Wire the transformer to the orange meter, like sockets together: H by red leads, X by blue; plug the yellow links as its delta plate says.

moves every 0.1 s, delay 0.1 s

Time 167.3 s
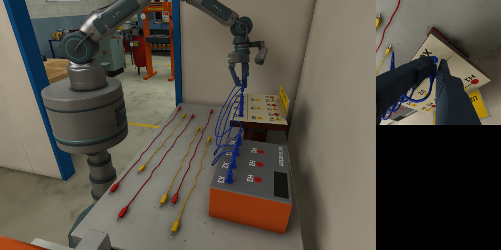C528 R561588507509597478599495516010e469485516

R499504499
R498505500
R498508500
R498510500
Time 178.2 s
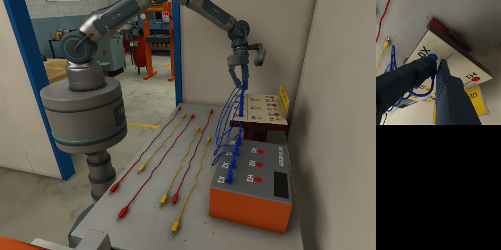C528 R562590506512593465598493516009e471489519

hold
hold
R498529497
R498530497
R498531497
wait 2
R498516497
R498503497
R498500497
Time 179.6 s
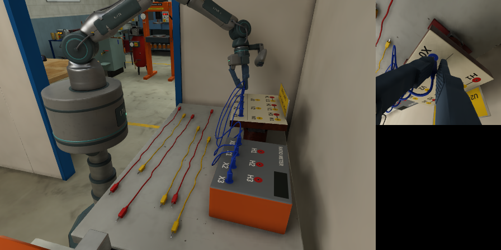C528 R562590506510594467599495516009e470487519

R498499499
R497498500
hold
R496498500
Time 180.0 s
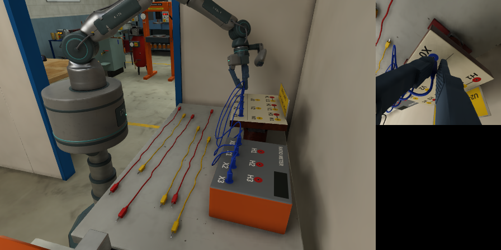C528 R562590506510594467599495516009e470487519

R497500500
R498501500
R498503500
R498504500
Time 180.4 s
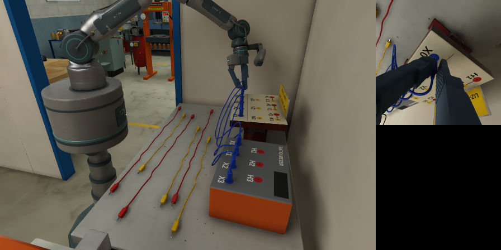C528 R561590506511594466599494516010e469486519

hold
R498502500
hold
hold
R498505500
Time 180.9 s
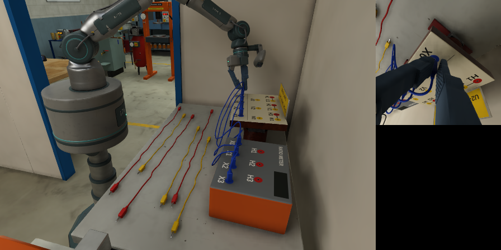C528 R561591506511594466599494516009e470487519

R499510500
R499514499
R499517499
R499516499
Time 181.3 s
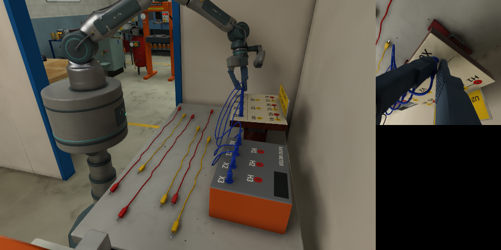C528 R561591506511593466599494516009e470488519

R499515499
R499516499
R499514499
R499508499
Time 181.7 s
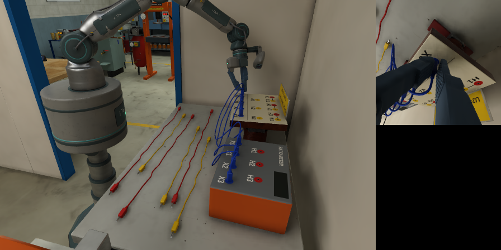C528 R561592506511593465599494516009e471489519

R500502499
R500499499
R500497499
hold
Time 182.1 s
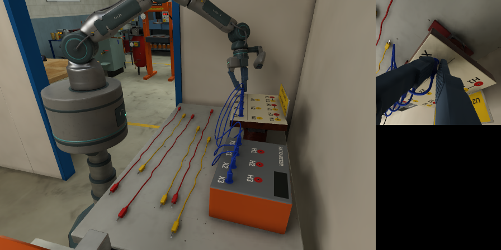C528 R561592506510594466599495516009e471488519

hold
R498498500500500500500
hold
hold
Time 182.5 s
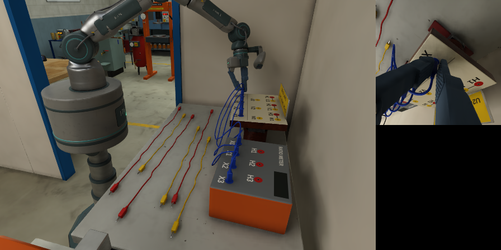C528 R561592506510594466599495516009e470488519

hold
R499498499500500500511
R500497499500500499500
hold
hold
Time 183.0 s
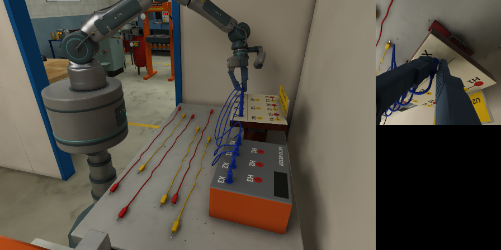C528 R561592506510594466599495516019e470488519

R500499500
hold
R499496500500499500500
R498487501499498501500
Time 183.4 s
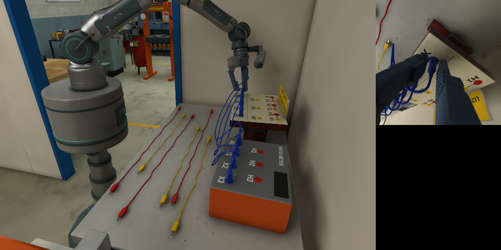C528 R562592506510594466599495516020e470488519

R498475502498496503500
R498462503496493505500
R499454501494490507500
R501448495492488509500
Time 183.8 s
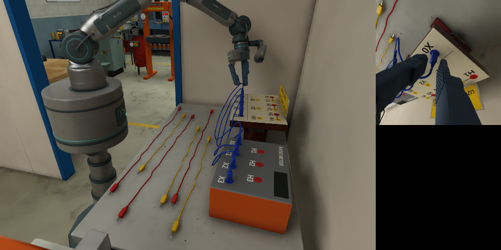C528 R561583507509593464598499522020e468485520

R501452484491487511500
R499467468491487512500
R494484455492486513500
R485498446491484515500
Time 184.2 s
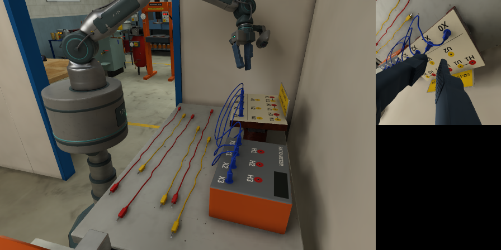C528 R562566503504590456592514536020e468484520

R475505445491482517500
R467507447491482519500
R462506450491482520500
R460505453492481521500
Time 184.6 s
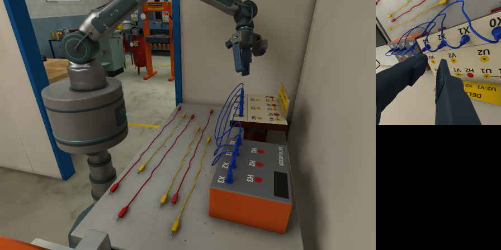C528 R555566482496584446576538553020e466481513

R459505455493481522500
R459505456493482523500
R460506457494482524500
R461507458495482525500
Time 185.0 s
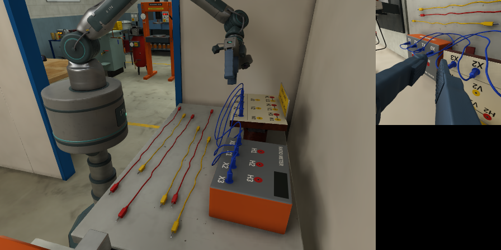C528 R536569460487574434539565565020e462475507

R462507458496483525500
R463508458496483525500
R464510458497483526500
R465511457497484526500
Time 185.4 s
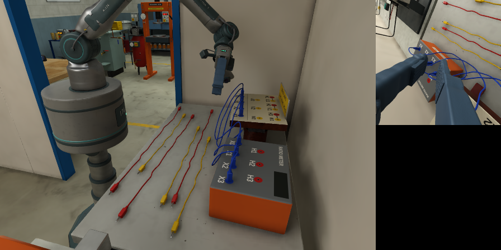C528 R521572443480564425496576565020e459473501

R467512456498485526500
R469514456499485527500
R471517455500485527500
R473519454500486526500
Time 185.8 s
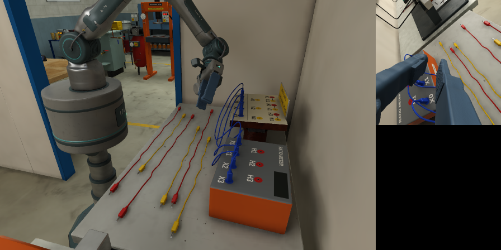C528 R507578425475553419454567558020e459475492

R475522454500486526500
R477525455501487526500
R479528455501487526500
R481533456501487525500
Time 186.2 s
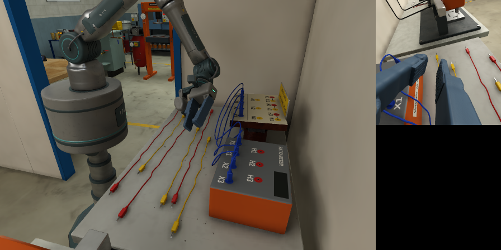C528 R497587405473545415422542547020e462482481

R483538459502488524500
R485544464502489522500
R488546470502490520500
R491545479501491517500
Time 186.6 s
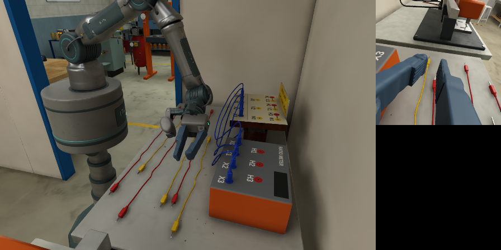C528 R490603387473538412406510533020e465496467

R494538488501493513500
R496530495501495509500
R497521499501497506500
R498513500500498504500
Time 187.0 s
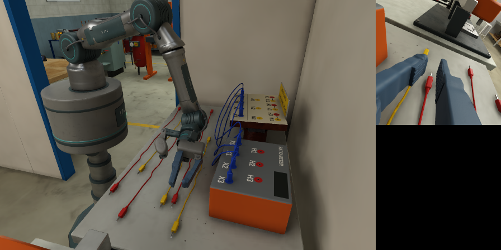C528 R487620381474535410403489523020e468512460

R499506500
R499502501
hold
hold
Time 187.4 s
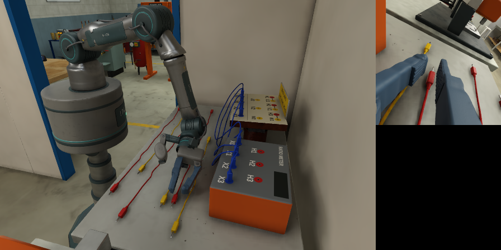C528 R487624380475534409403485522020e469516460

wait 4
R500498501
hold
hold
hold
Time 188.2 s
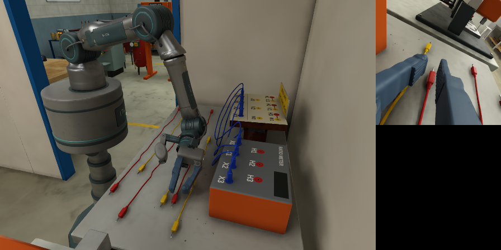C528 R487624381475534409403486521020e469516460

R496504501
R494508501501500500500
R494511501
R496511501
R498509501
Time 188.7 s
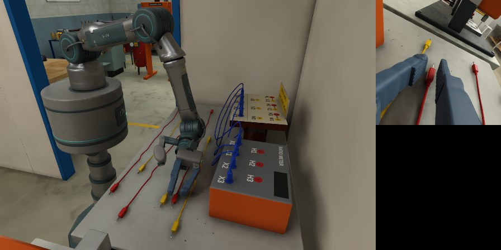C528 R486627381475535410403485521020e469518459

R499505501
R499501501
hold
hold
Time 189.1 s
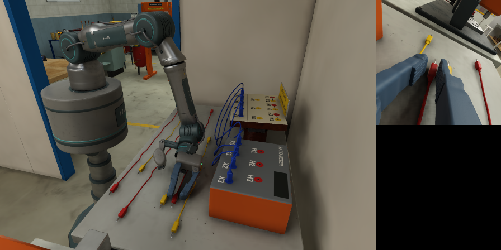C528 R485630381475535410403485521020e470520459

R499500501500500500480
hold
hold
hold
hold
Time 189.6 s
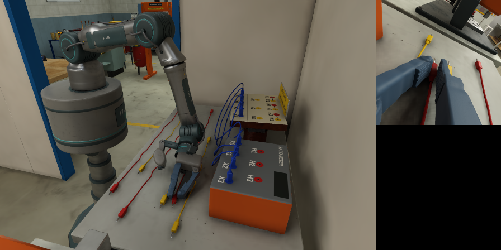C528 R485630381475535410403486521012e470521459

hold
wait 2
R498490501
R498479502501501500500
R496464504502505498500
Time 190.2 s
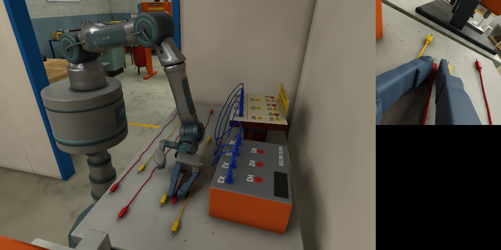C528 R485629381475535410403485521011e470520459

R492455508504511496500
R490448514506517493500
R492445519508521491500
R500445522510523489500
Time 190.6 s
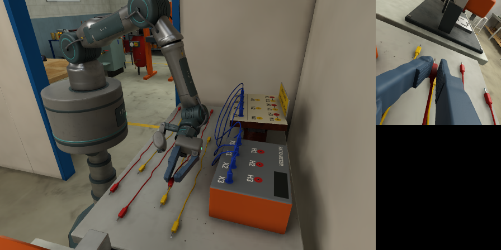C528 R483613384466541416406489533011e466503462

R510449522511524488500
R522454520512524486500
R530459519513523484500
R536462517514522481500
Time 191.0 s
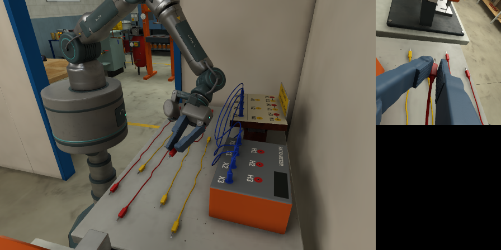C528 R486593392450560437420497561011e459488467

R539465516514521479500
R542468515514520478500
R544470514514520477500
R548472513514519475500
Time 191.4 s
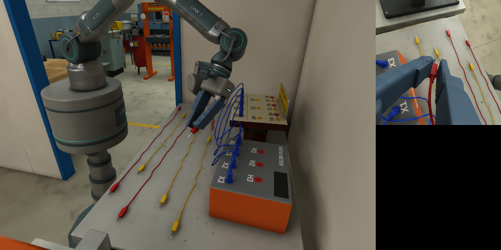C528 R502579398456583465442503581011e457485466

R550475512513517474500
R553480512512516473500
R556486512512516473500
R556497511511514473500
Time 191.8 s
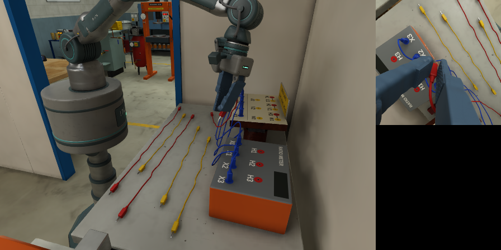C528 R520570402478597487462504593011e456487462

R553511509510513474500
R544529508509512475500
R534542506508511476500
R521547504506509480500
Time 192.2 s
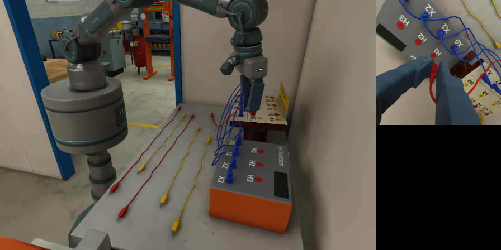C528 R544573406517598504484499599011e457492458

R511543502503507485500
R504535502502504492500
R501526502
R500517501500500499500
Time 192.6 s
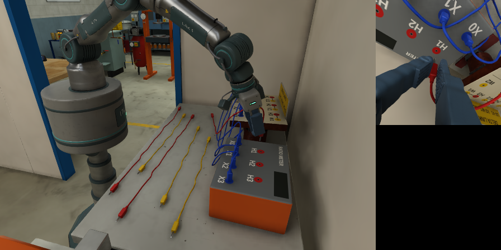C528 R551591407538592507493495600011e456494455

R499510501
hold
hold
hold
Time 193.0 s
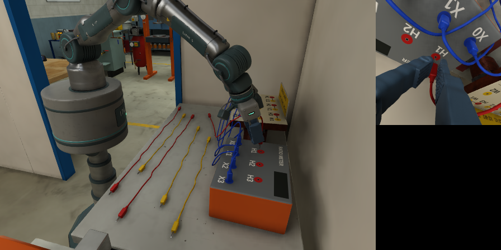C528 R551596407538592507493495600011e457496454

hold
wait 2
R502504502
R504509503
R505510504
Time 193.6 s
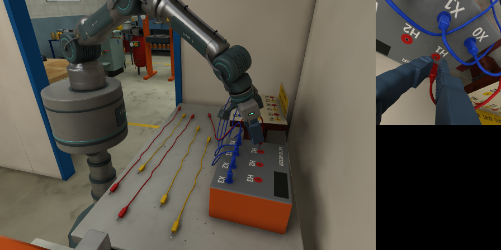C528 R551597407538592507493495600011e457497454

R504505503
R501503502
R499504501
R499507501
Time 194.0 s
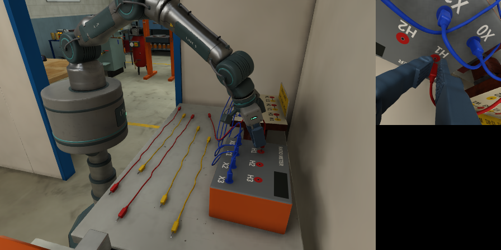C528 R553600407538592507493496600011e459500454

R498510501
hold
hold
hold
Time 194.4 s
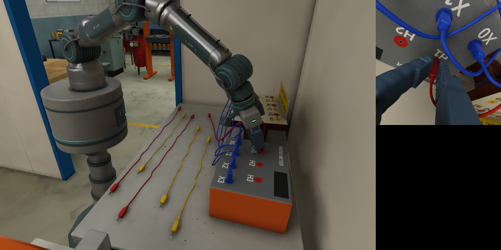C528 R553602407539592507493496600011e459501454

hold
R498504502
R498509501
R498514501
R498517501
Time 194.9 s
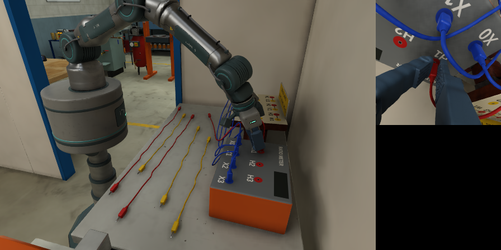C528 R553603407539592507493496600011e459501454

R498517502
R498514502
hold
hold
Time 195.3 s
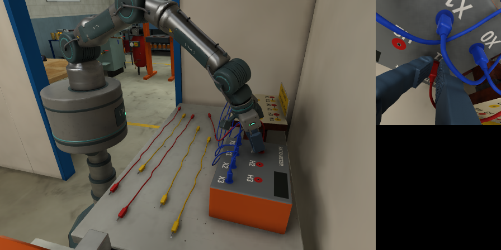C528 R553604407540591506492496600011e460503453

R498508502
R498503502
R498500502
R498498502
hold
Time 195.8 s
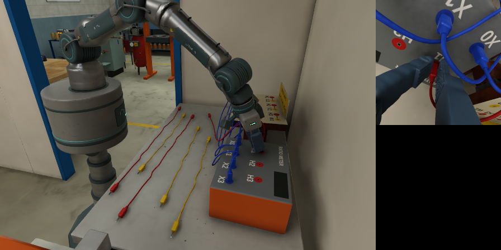C528 R553604407539592507493496600011e460502454

hold
R498498502500500500511
hold
hold
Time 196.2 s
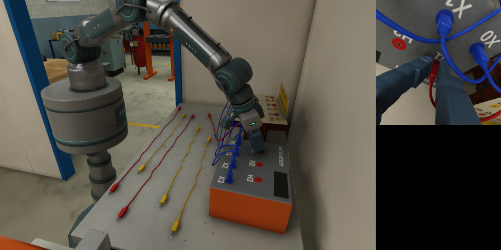C528 R553604407539592506493496600011e460501454

hold
hold
hold
hold
hold
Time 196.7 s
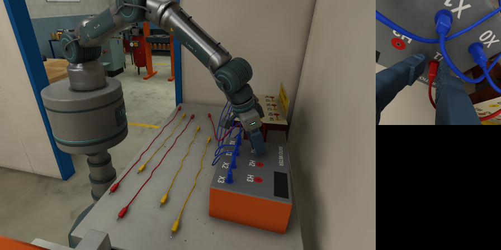C528 R553604407539592507493496600022e459501454

R497493502
R496485502501501501500
R493471503504502501500
R491460505508504502500
R488450511512507503500
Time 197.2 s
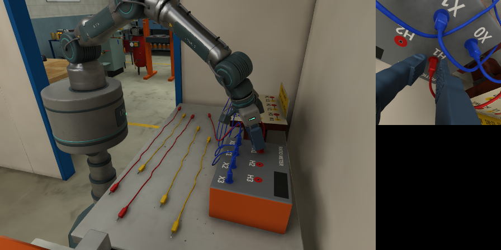C528 R552599408538592508494493600022e458498454

R486444519516509505500
R484446531518510507500
R482455542520511508500
R481468553521512509500
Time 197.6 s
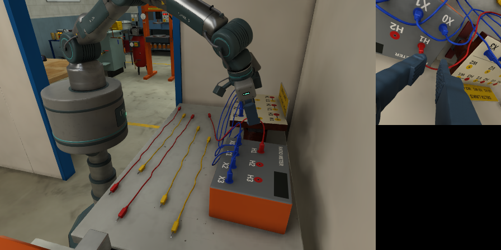C528 R547578415534591523507473596022e453489456

R479481559522513510500
R477493563522513512500
R475503563523513513500
R473510561523514514500
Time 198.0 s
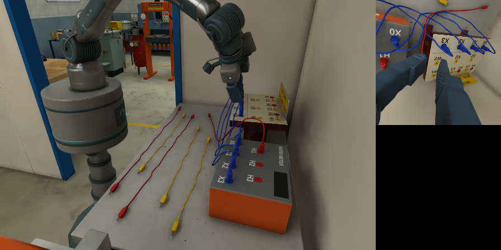C528 R539569438529585544529449581022e449479462

R472515558523514515500
R471517557522514516500
R471520556522514517500
R472522555521514518500
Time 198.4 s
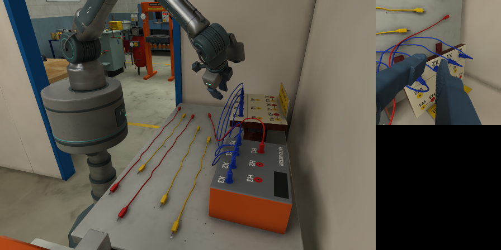C528 R529575461524573564554435554022e448475465

R473525554520514518500
R475526554520513518500
R478527555519513518500
R483527556518512519500
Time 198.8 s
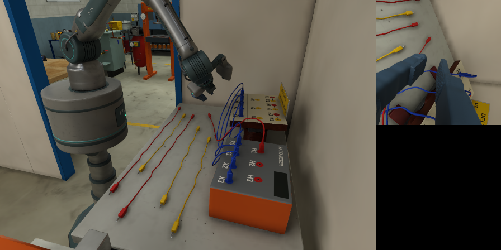C528 R519585483522558579577440522022e451477467

R487528557517512518500
R495528557515511517500
R504528557514511517500
R514530555513510516500
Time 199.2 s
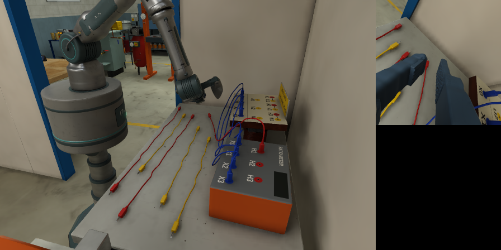C528 R515597506524542587592460495022e460485470

R522533551512509515500
R524535541509507511500
R521535530505505506500
R514531518502503503500
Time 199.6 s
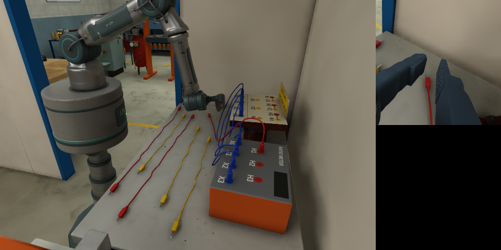C528 R523610527527532591596482478022e473501479

R509525509
R505519503
R502512501
R500506501500500499500
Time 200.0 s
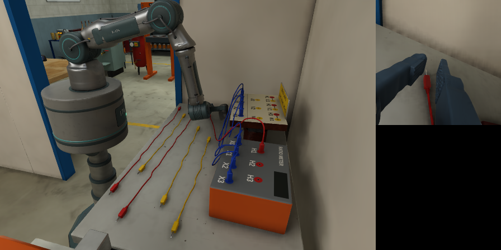C528 R528622532528531591596486476022e478513482

hold
R499500500
hold
hold
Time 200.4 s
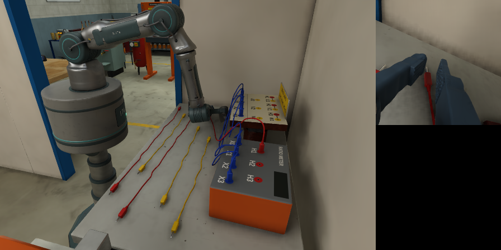C528 R528623532528531591596485476022e478515482

R499499501
R499500501500500500503
R500502503
R502505504
R502507504501501500500
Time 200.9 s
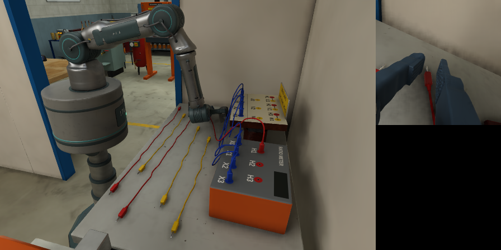C528 R528624532528531591596485476025e479515482

R502508503
R500508502
R500508501
R500506501
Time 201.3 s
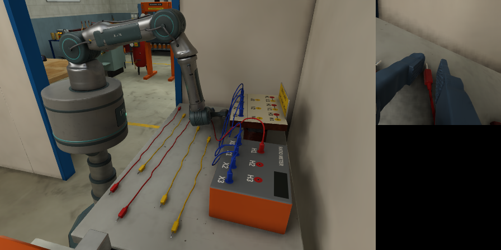C528 R529628533529530591596486475025e480519482

R500504501
R499501501
hold
hold
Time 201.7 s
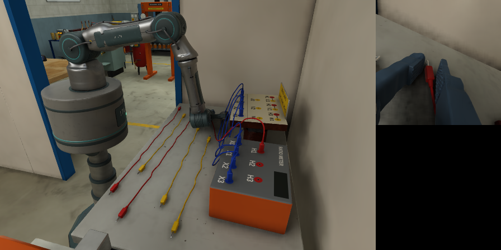C528 R530630533529529591596486475025e480521482

hold
R499500501500500500475
hold
hold
hold
